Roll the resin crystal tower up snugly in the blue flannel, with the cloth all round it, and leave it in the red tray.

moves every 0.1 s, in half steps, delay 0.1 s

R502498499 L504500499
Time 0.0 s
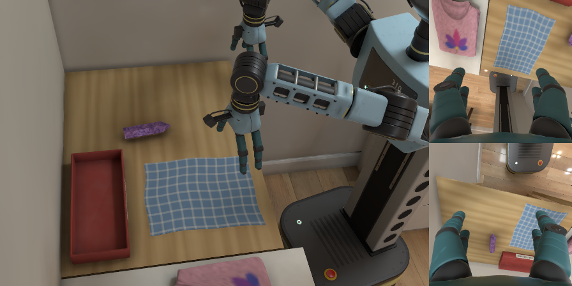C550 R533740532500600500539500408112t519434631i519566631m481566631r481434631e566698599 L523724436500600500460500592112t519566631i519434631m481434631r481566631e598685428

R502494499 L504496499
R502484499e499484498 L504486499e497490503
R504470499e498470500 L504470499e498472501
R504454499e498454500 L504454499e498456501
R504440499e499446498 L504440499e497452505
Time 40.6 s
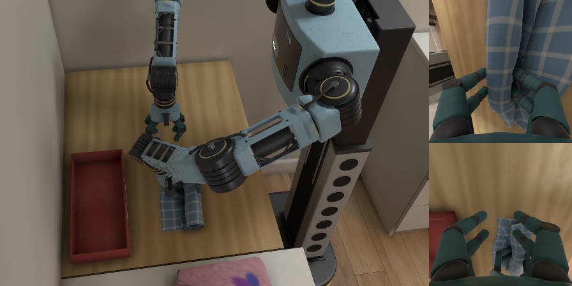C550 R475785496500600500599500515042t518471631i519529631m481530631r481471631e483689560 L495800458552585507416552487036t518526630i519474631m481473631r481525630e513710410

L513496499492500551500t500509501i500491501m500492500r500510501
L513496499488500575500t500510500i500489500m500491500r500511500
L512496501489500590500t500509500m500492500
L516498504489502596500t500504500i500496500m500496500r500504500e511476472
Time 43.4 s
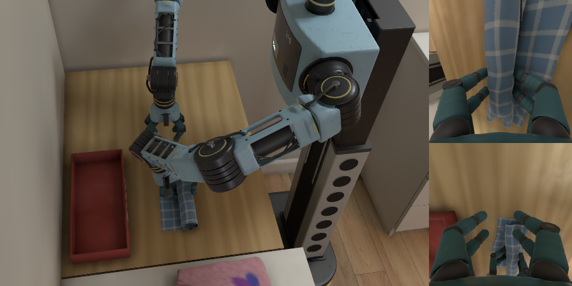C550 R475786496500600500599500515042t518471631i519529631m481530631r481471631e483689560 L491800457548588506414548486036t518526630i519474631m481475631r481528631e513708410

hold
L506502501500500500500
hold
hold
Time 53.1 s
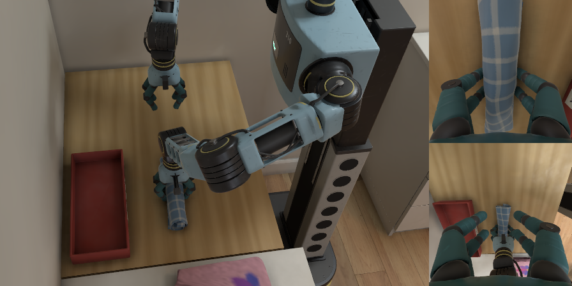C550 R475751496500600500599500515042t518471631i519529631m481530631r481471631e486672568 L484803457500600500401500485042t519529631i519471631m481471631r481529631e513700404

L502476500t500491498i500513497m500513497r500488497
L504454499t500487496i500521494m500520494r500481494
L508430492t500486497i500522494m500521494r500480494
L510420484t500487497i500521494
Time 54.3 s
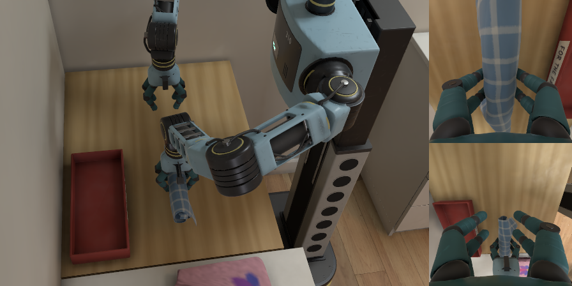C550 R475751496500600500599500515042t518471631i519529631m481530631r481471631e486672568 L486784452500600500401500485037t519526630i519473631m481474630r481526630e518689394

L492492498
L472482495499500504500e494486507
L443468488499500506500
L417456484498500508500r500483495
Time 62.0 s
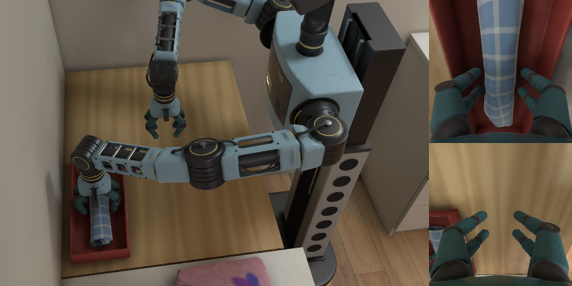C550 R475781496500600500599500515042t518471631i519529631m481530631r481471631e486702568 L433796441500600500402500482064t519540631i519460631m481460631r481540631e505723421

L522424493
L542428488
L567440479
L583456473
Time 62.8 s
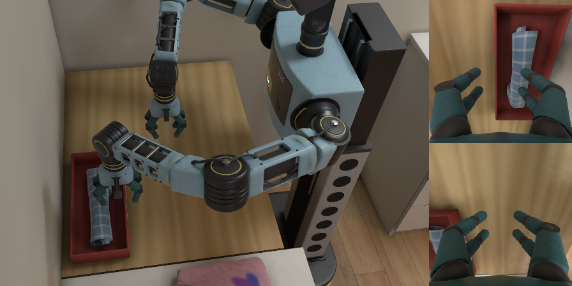C550 R476781496500600500599500515042t518471631i519529631m481530631r481471631e486702568 L450780436499600500402499481064t519540631i519460631m481460631r481540631e515709399

hold
hold
hold
L504498501
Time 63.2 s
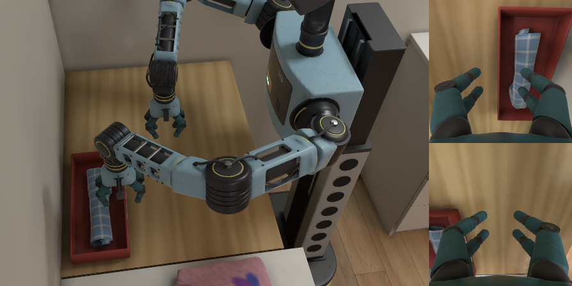C550 R475781496500600500599500515042t518471631i519529631m481530631r481471631e486702568 L451779436500600500402500481064t519540631i519460631m481460631r481540631e516709397

hold
hold
hold
hold
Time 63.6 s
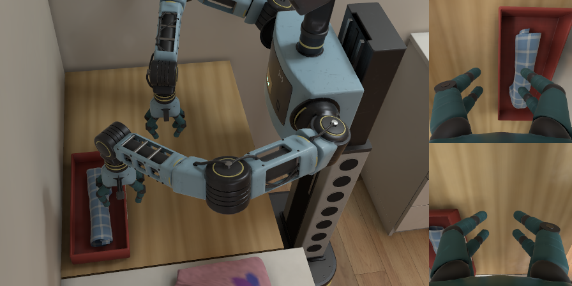C550 R475781496500600500599500515042t518471631i519529631m481530631r481471631e486702568 L451779436500600500402500481064t519540631i519460631m481460631r481540631e516709397

hold
hold
hold
hold
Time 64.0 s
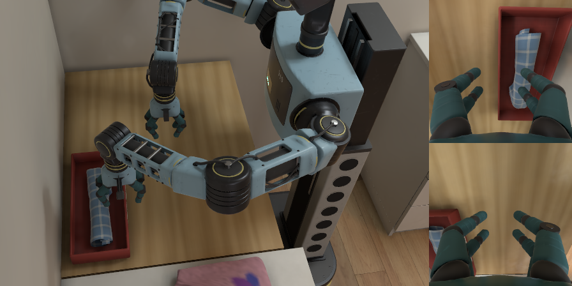C550 R475781496500600500599500515042t518471631i519529631m481530631r481471631e486702568 L451779436500600500402500481064t519540631i519460631m481460631r481540631e516709397

done
